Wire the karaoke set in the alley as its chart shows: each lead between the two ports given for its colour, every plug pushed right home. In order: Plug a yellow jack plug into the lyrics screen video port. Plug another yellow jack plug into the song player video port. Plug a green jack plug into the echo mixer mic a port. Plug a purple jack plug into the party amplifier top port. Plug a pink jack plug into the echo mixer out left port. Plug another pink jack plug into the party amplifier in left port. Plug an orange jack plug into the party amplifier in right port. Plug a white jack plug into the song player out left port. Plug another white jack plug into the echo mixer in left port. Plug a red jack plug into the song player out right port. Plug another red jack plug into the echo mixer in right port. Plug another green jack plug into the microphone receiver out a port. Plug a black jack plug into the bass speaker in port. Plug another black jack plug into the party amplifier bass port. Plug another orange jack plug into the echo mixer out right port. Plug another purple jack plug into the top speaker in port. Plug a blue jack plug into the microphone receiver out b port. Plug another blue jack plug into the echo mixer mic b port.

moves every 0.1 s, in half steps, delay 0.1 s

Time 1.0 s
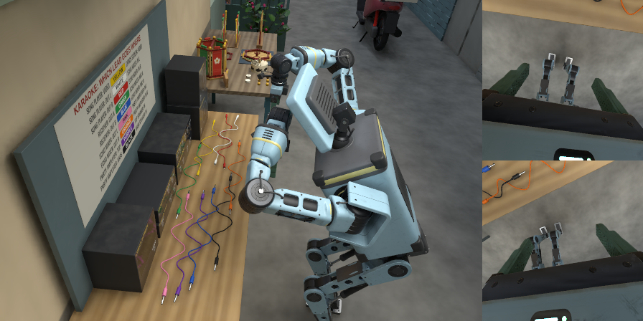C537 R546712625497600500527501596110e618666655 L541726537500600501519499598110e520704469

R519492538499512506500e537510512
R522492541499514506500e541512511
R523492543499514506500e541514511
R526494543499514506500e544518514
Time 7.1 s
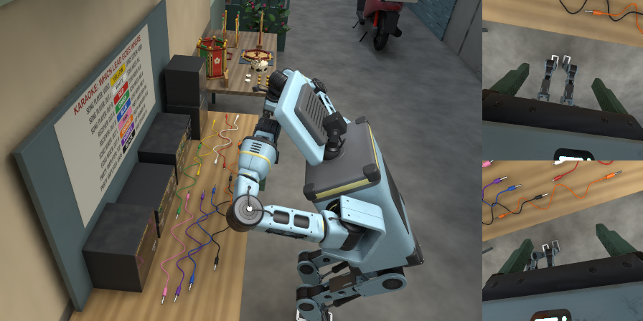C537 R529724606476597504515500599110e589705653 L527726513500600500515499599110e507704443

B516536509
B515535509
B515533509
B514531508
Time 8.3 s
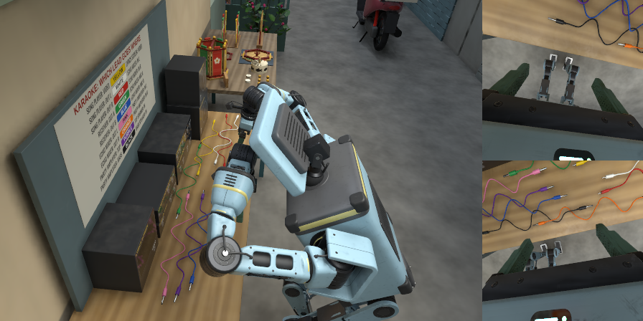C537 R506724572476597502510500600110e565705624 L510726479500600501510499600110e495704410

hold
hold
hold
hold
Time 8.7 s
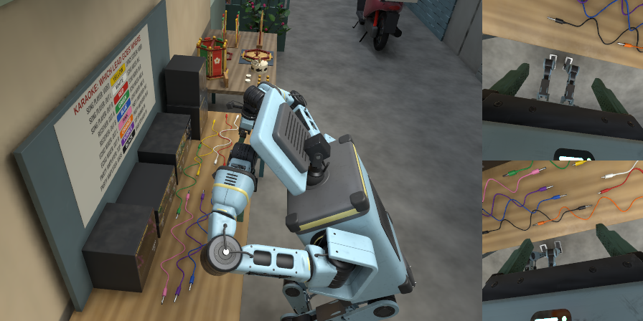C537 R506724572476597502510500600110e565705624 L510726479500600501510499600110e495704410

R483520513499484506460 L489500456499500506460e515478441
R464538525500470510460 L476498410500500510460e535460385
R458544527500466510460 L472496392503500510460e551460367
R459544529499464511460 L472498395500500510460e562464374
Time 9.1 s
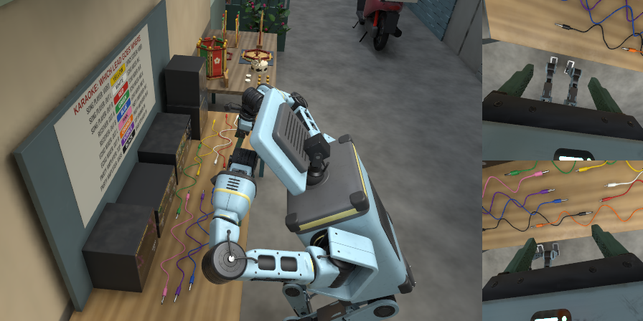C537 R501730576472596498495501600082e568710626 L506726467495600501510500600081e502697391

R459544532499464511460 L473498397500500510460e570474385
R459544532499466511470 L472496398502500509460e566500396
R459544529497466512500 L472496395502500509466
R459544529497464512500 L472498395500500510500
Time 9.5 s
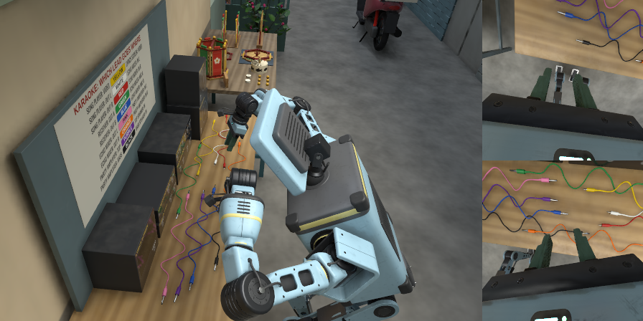C537 R493739582467594489471501596031e572714627 L501725447488599502510499600031e513695372

R460544531496464511500 L472500398499500511500
R460544531496464511500 L473498400500500510500
R460544531495464509500 L472498398500498510500
R459544529495466509500 L474498404500498510500
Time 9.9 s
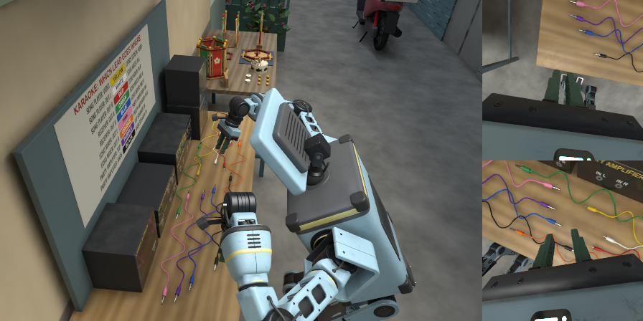C537 R483750589465590474443501582030e573718628 L494724421479598503510499599011e531706352

R459544529495466509500 L484500439
R460544531493464508500
R460544533492464509500 L498500501
R459546532492464509500
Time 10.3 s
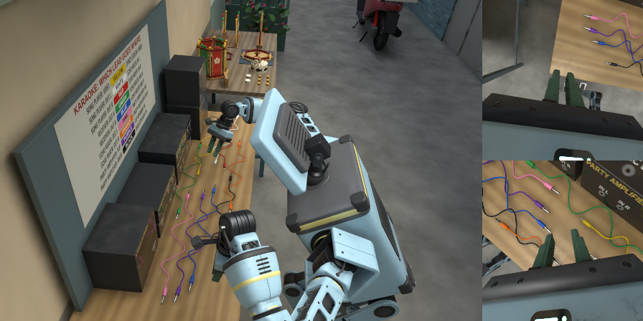C537 R475759595468587462425501566030e569720627 L491724410476597503509499600011e536709348

R460544531492464506500
R462544529492466506500
R460542531492466506500e427514471 L500500500
R463540531494468505500e423514463
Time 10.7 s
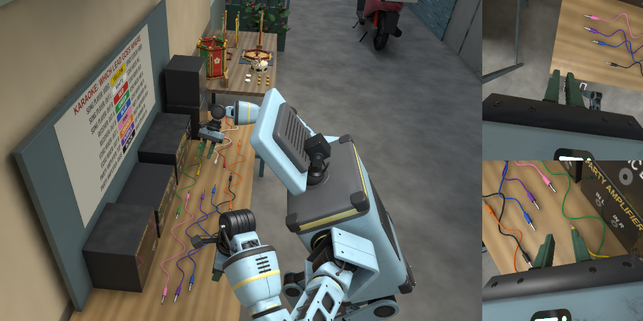C537 R465770602477581446409501541030e552725621 L491724410476597502509500600011e536708348

R476526518495480504500 Le506494498
R492512506
R500500503501500502500
R501498502
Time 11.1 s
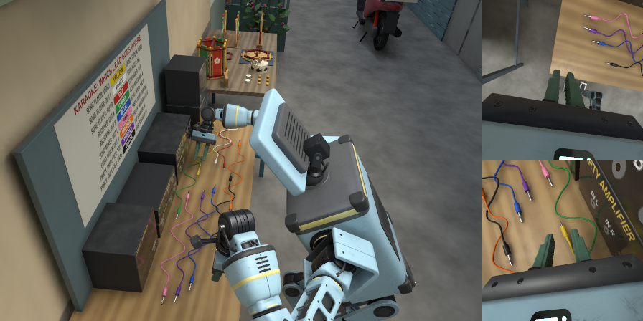C537 R461775605483579441404501529030e545727618 L491724410476597502509500600011e536708348

R500502500
R496528488
R492558476
R492562473500498500500
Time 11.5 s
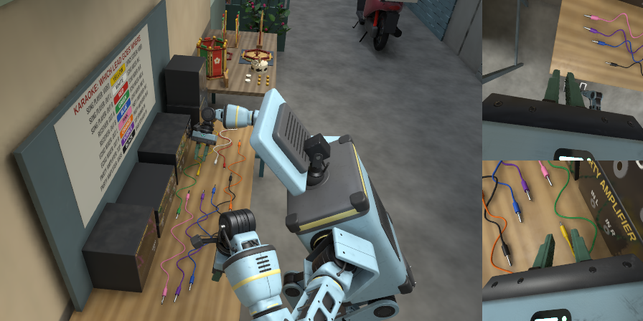C537 R461779604483579441404500529030e545729617 L491724410476597502509500600011e536708348

R494552482
R497540492
R499532498
R500520500
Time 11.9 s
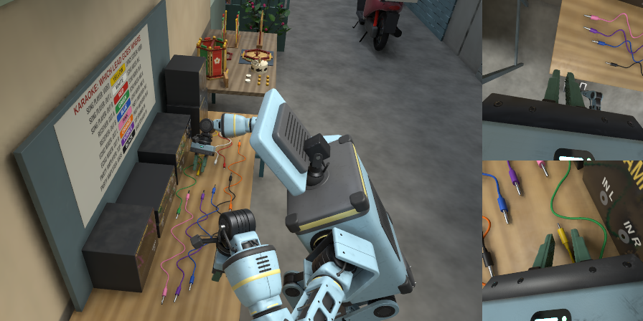C537 R460790600483579441404500528030e543733616 L491724410476597502509500600011e536708348

Re500496500
hold
hold
R500504500
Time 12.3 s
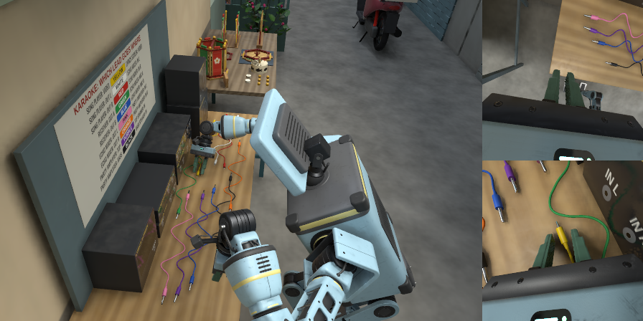C537 R460791600483579441404500528030e543733616 L491724410476597502509500600011e536708348

R500504500501500502470
hold
hold
hold
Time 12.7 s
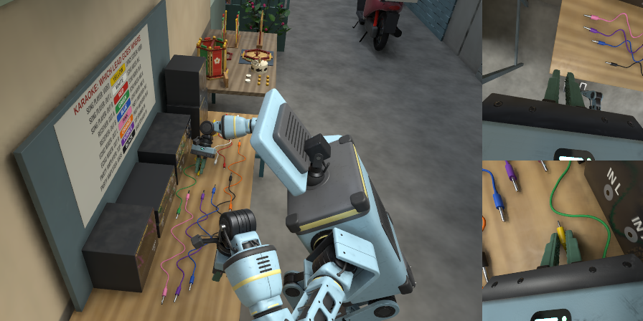C537 R460791600483579441404500528011e544733616 L491724410476597502509500600011e536708348

hold
hold
R506474495
R513446485500502500500
R511440459500512500500
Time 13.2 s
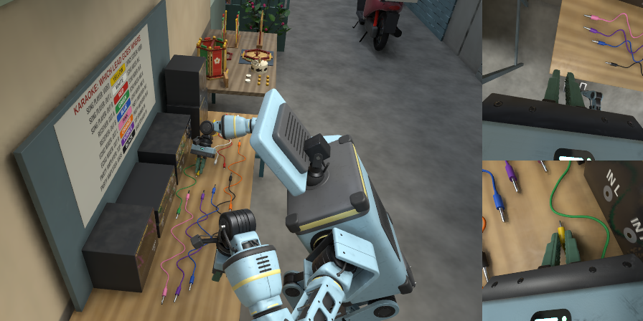C537 R461787600482579442404499528010e547731618 L491724410476597502509500600011e536708348

R503452429499524498500
R496460412497530500500e532476516
R493466406498530501500
R494470404498530501500
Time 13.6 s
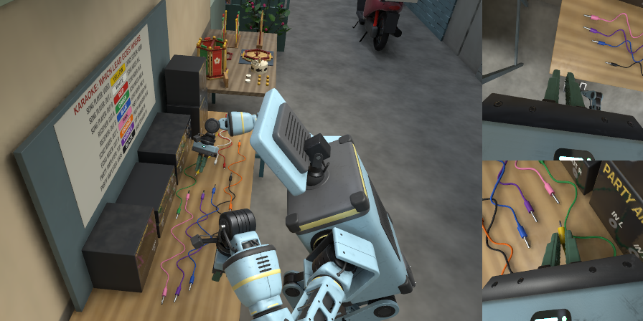C537 R461777584472579446411499545010e554726622 L491724410476597502509500600011e536707348

R495478402497530500500
R495482402497530500500e489482496
R494488401500532500500
R494492401500532500500
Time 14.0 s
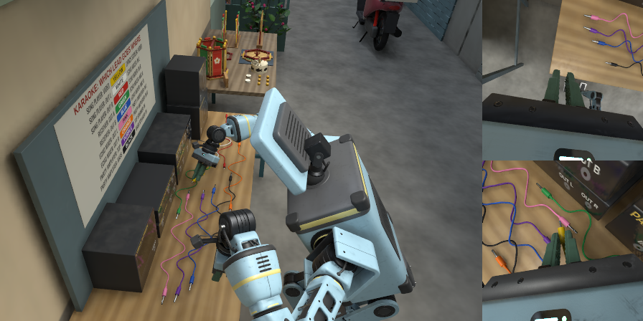C537 R460772562460579453424499565010e551722621 L491724410476597502509500600011e536707348

R496498400497532500500
R494500401497532500500
R494500401499532498500e435486459
R494500401500532500500e426486446 Le498502501
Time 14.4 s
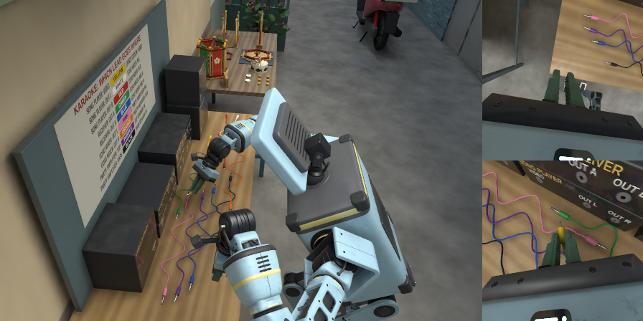C537 R459772540450578464441499581010e539720613 L491724410476597502509500600011e537707348

R494500401500532500500e423496436
R495502402500532500500e421502427 Le497508500
R494500401498532501500e421502414
R495508402497532500500e426508408
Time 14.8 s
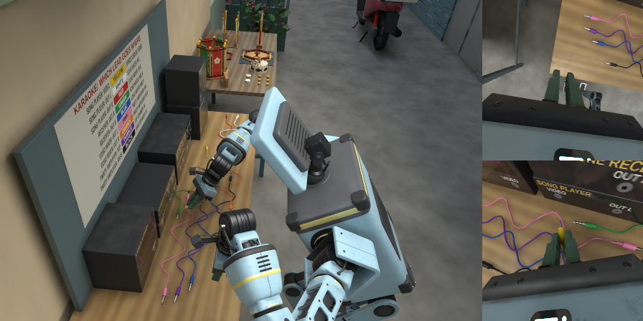C537 R458772518442578477462499593010e521720597 L491725410476597502509500600011e536708348

R493502402498532501500e431502394
R495510402500532500500e439506388
R495514402500532500500e448510381
R495518405500530500500e459514378
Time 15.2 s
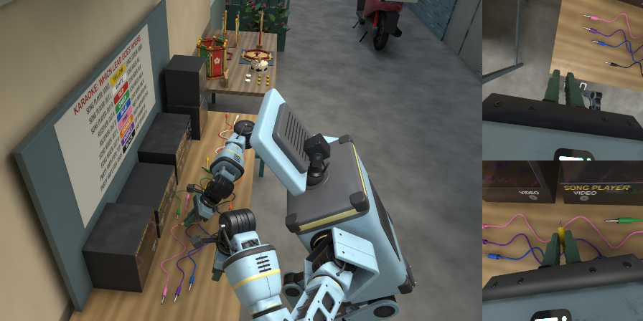C537 R457774496438578491486500599010e508721572 L491724410476597502509500600011e536708348

R494518411500528500500e471516384
R491524429500524500500e483520402
R482528451498516501500e492520428
R472536476498508501500
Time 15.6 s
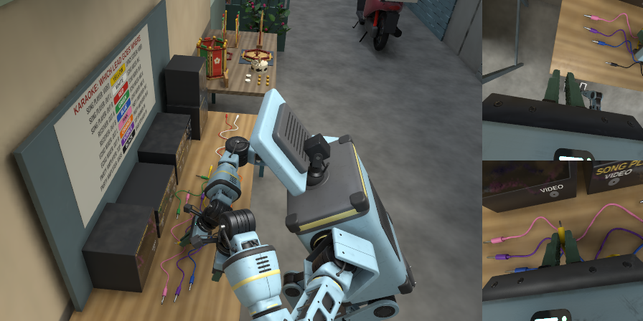C537 R456778480438578503505499600010e504724553 L491724410476597502509500600011e536708348

R468538494
R481524502
R496506501
hold
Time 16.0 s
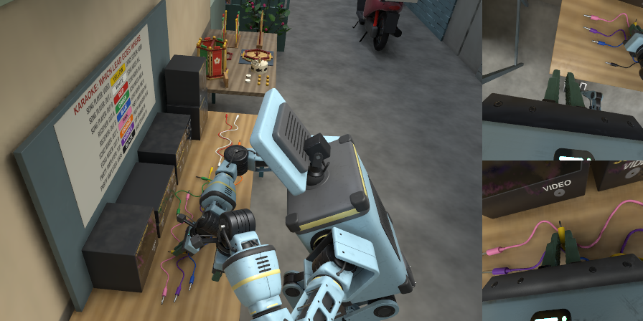C537 R451785477437578505508500600010e504729548 L491724410476597502509500600011e536708348

R500500500
hold
hold
R482500506501500502500
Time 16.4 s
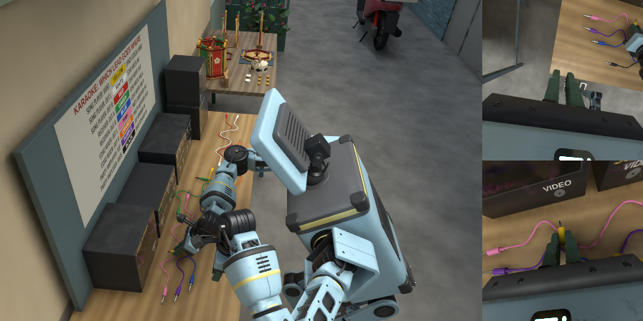C537 R451785477437578505508500600010e504729548 L491724410476597502509500600011e536708348

R467500513
R463500514500500503500
R464500513501500504500
R471500508
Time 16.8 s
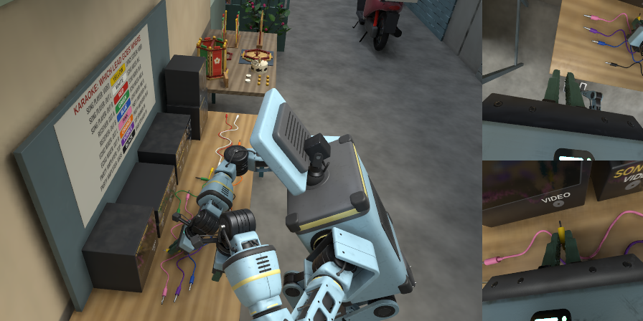C537 R444785479436577506508500600010e504729548 L491724410476597502509500600011e536708348

R477500503e500494497
R478498502
R481498502
R488500501
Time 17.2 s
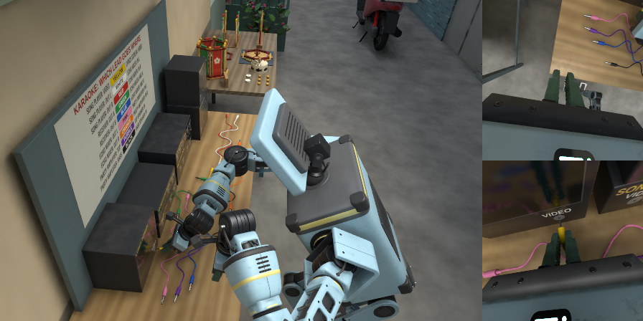C537 R438785480435576506508499600010e504729547 L491724410476597502509500600011e536708348

hold
R498498501498500501500
hold
hold
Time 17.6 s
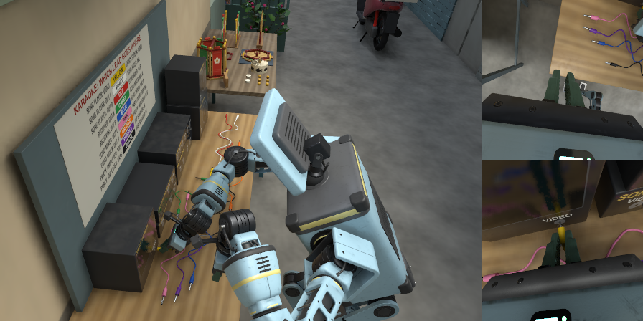C537 R437785480435576505508500600010e504729547 L491724410476597502509500600011e536708348

R491498502
R484500502
R478500502
R478500502
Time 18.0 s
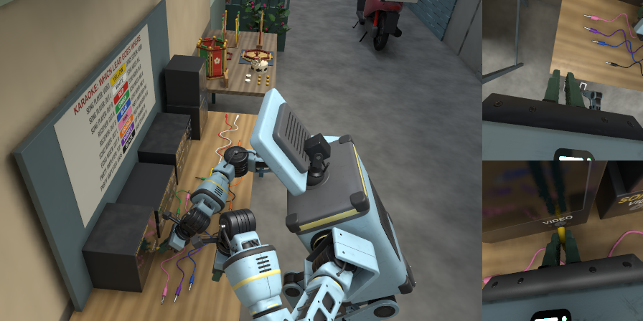C537 R436785480436576505508500600010e504729546 L491724410476597502509500600011e536708348

R480500503
hold
hold
R496500501
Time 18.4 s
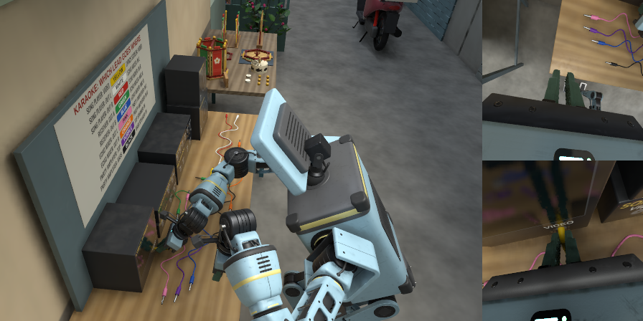C537 R435785480436577505508500600010e504730545 L492724410476597502509500600011e536708348

R500500500500500503516
hold
hold
R503500500
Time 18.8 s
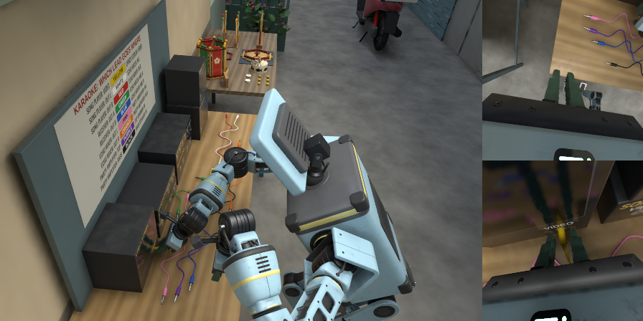C537 R434785480435576505508500600026e504730546 L491724410476597502509500600011e536708348

R504496499
R518478501
R535458506500500500504e500468526
R540456532
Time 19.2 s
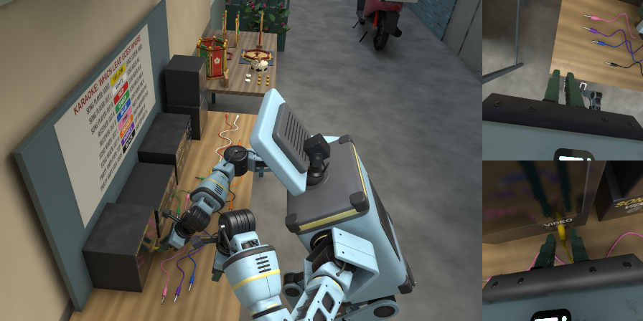C537 R439780481435576505508500600030e504726549 L491725410476597502509500600011e536708348

R536468560502500499500
R532476584
R530480598e522480597
R530484604500500497500e530482601
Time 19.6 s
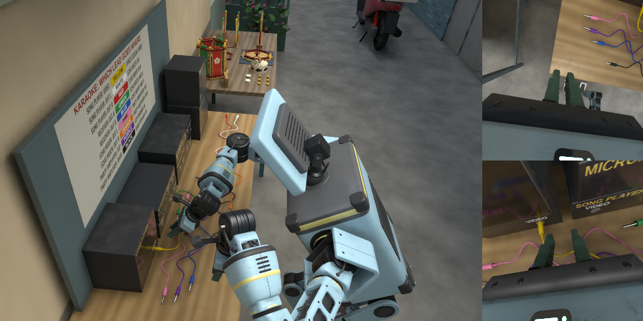C537 R446774498435576505508500600030e507722568 L491724410476597502509500600011e536708348

R530488604e538486602
R530494604e543494595
R530496604e551494592
R531500602500500497500e558496592
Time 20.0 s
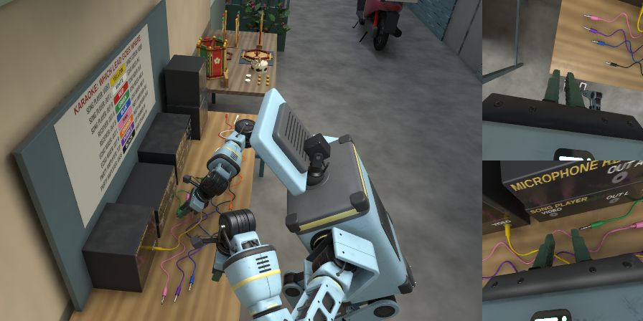C537 R451772517436577505507500600030e513720584 L491724410476597502509500600011e536708348

R531502602e563498585
R531502602e570500580
R528498602e576496575
R528502602500498497500
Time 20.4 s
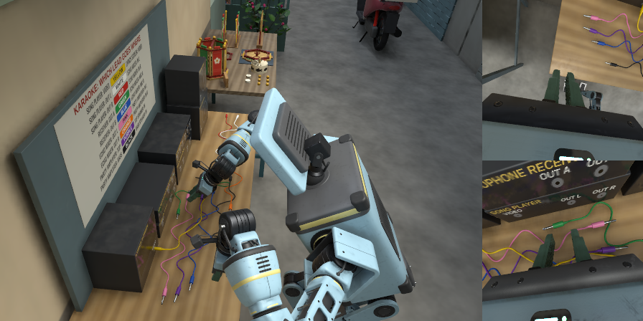C537 R459772543437577505507500600030e531719608 L491724410476597502509500600011e536707348

R530502601
R531504602
R530506601
R528510602499500498500
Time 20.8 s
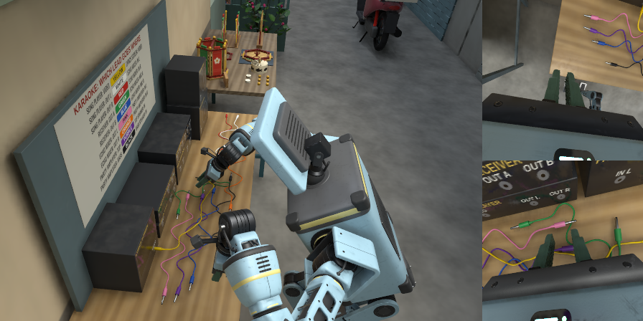C537 R465772566438578504506499600030e551721621 L491724410476597502509500600011e536707348

R528512602
R528512602
R528512595502500499500
R517508558
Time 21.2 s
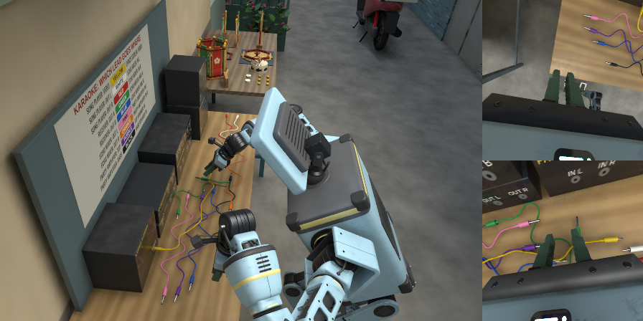C537 R471775588438579504506500600030e570723627 L491724410476597502509500600011e536707348

R506502518
hold
hold
R483530498499506498496
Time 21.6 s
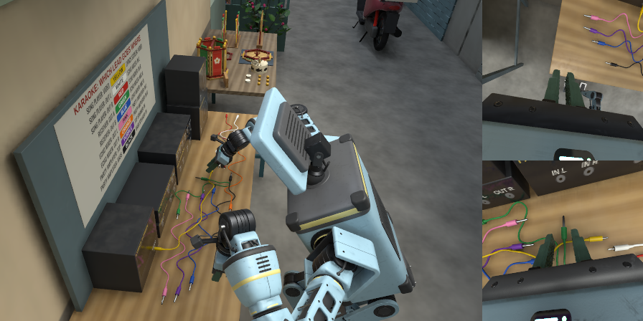C537 R472775590439579504506499600030e572723628 L491724410476597502509500600011e536707348

R469560499497510500500e455504491
R472562499e463510491
R483544501501504502500e478514494
R496536501e488506497
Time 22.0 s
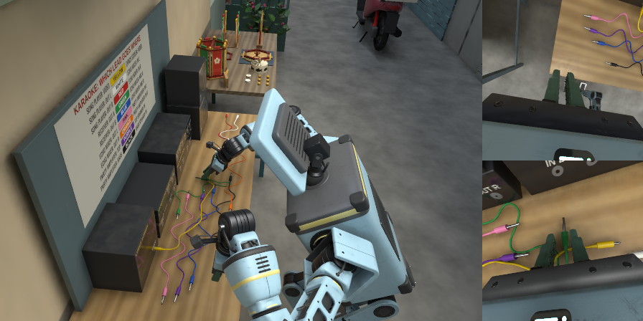C537 R467787590439579507511500599026e565725626 L491724410476597502509500600011e536708348

R500528500e493506498
R499516498
hold
R500504500
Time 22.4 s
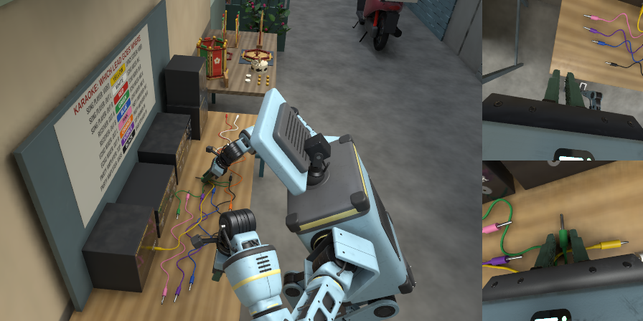C537 R467791590439579507512500599026e564726626 L491724410476597502509500600011e536708348

R500504500499500498474
hold
hold
hold
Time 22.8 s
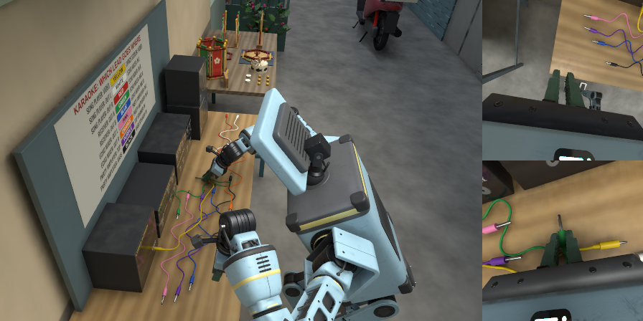C537 R467791590439579507512500599013e564726626 L491724410476597502509500600011e536708348

hold
hold
R510484497
R525466496
R539468498500510500500
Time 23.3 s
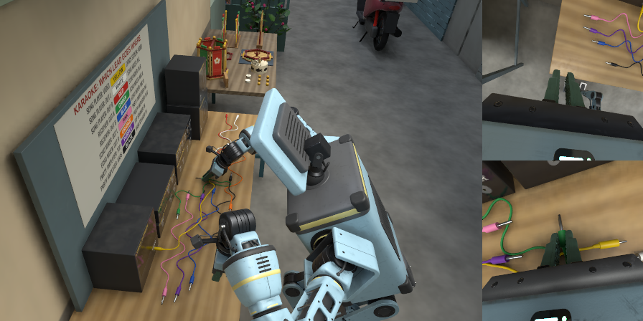C537 R468789590439579507512500599012e566725626 L491725410476597502509500600011e536708348

R550482499500520500500
R557492499500522500500
R557500499500522500500
R547508499500518500500
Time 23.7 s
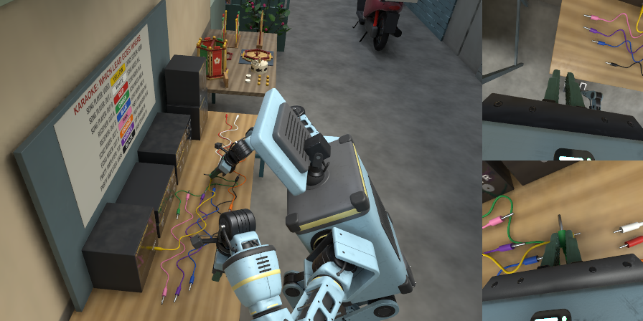C537 R480785590440579515525500597012e573725628 L491724410476597502509500600011e536708348

R534516499500512500500
R523524497
R514528499
R507518499
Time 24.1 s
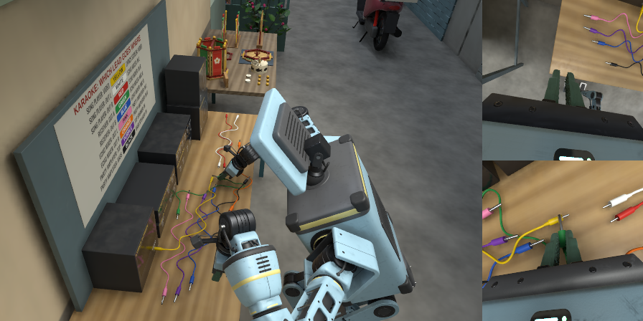C537 R487789589442579520532500595012e575727628 L491724410476597502509500600011e536708348

hold
hold
hold
R500500500
